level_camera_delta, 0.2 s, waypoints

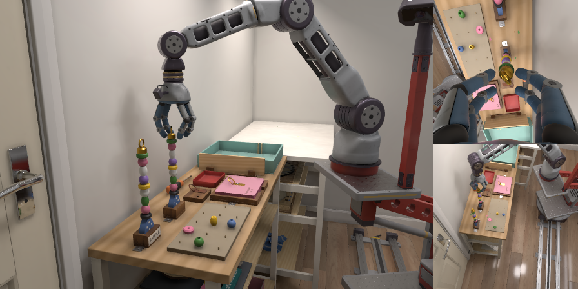R -126 207 1004, 0 100 0, -91 0 42, 34, tips 18 -25 146, 18 25 146, -18 25 146, -18 -25 146. Base. Camera 1243, 0 24 97, 100 1 0

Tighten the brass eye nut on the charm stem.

R491500502500443500499t500500500i500500500m500499500r500500500 B500500500
